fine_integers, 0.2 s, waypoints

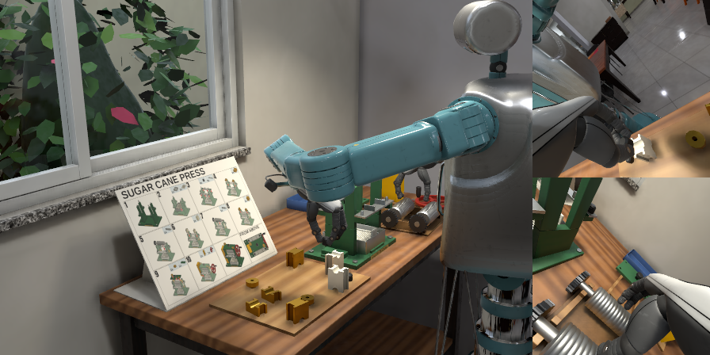R 373 -276 94, -1 0 -100, 100 8 -1, 66, tips 15 6 124, 21 87 125, 4 88 125. L 346 296 142, 2 -5 -100, 96 28 1, 9, tips 14 -36 124, 21 -59 126, 4 -60 125. Base. Camera -343 1433 647, 58 -77 -26, -80 -60 -2
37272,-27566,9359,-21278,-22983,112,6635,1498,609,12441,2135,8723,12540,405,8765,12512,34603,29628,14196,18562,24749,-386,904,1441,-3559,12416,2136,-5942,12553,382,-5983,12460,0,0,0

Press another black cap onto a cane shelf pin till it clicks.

37256,-27547,9327,-21235,-23014,130,6552,1544,566,12443,2117,8761,12515,406,8784,12514,34787,26027,18196,16374,26344,-429,0,1644,-5042,11920,2042,-4875,12170,485,-5503,12280,-9,-27,-1
